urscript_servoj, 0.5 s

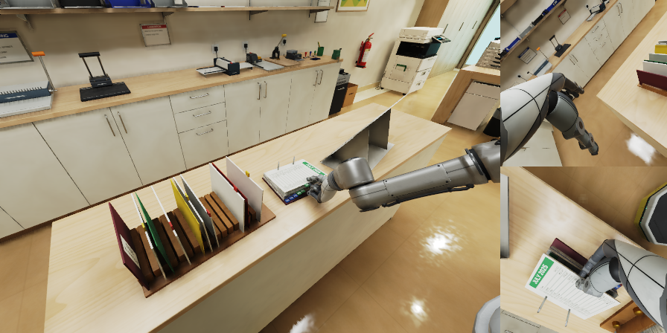R joints 75 82 -114 115 28 -26 -101, 655 -383 50, 91 24 -33, -32 -8 -95, 0, tips 17 41 134, 18 62 135, 7 49 67, -11 47 60. L joints 0 84 45 129 91 -99 35, 430 499 378, 0 0 -100, -100 -1 0, 104, tips 9 10 133, 25 -112 135, 6 -113 135, -11 -113 131. Torso joints 736. Base. Head -14 38. Camera 138 -20 587, 76 -19 -62, -24 -97 0
servoj([1.3134, 1.4269, -1.9942, 2.0138, 0.4803, -0.4505, -1.7641]) # right
rq_move(255) # right
set_thumb([0.017, 0.041, 0.134]) # right
set_index([0.018, 0.062, 0.135]) # right
set_middle([0.007, 0.049, 0.067]) # right
set_ring([-0.011, 0.047, 0.060]) # right
servoj([-0.0043, 1.4711, 0.7896, 2.2479, 1.5933, -1.7285, 0.6168]) # left
rq_move(0) # left
set_thumb([0.009, 0.010, 0.133]) # left
set_index([0.025, -0.112, 0.135]) # left
set_middle([0.006, -0.113, 0.135]) # left
set_ring([-0.011, -0.113, 0.131]) # left
set_torso([0.736])
set_base([0.000, 0.000, 0.0000])
set_head([-0.2428, 0.6616])

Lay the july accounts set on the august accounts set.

servoj([1.3998, 1.5009, -2.0694, 2.1345, 0.5679, -0.5000, -1.8317]) # right
set_thumb([0.017, 0.040, 0.134]) # right
set_index([0.017, 0.062, 0.135]) # right
set_middle([0.007, 0.048, 0.072]) # right
set_ring([-0.011, 0.046, 0.065]) # right
servoj([-0.0047, 1.4697, 0.7913, 2.2482, 1.5938, -1.7295, 0.6165]) # left
set_base([0.000, 0.000, -0.0002])
